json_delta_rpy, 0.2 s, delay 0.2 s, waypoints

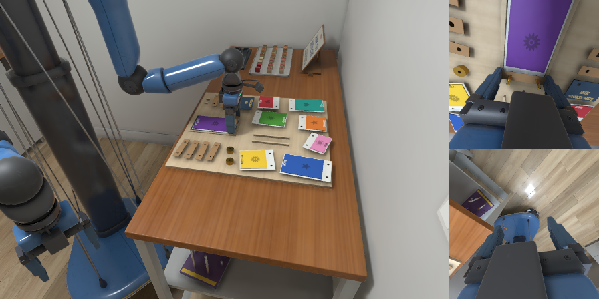R 474 -166 90, 0 0 -100, 0 -100 0, 94. L 291 452 37, 0 0 -100, -59 81 0, 89. Base. Camera 940 -117 626, -60 48 -64, 66 75 -5

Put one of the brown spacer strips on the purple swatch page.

{"right": {"position": {"x": 0.1, "y": 0.0, "z": 0.0}}, "left": {"position": {"x": 0.1, "y": 0.0, "z": -5.3}, "rotation": {"roll": 0.1, "pitch": 0.1, "yaw": -0.2}, "grip": 0.90}, "base": {"forward": -0.3, "left": 0.1, "turn_left": 0.0}}
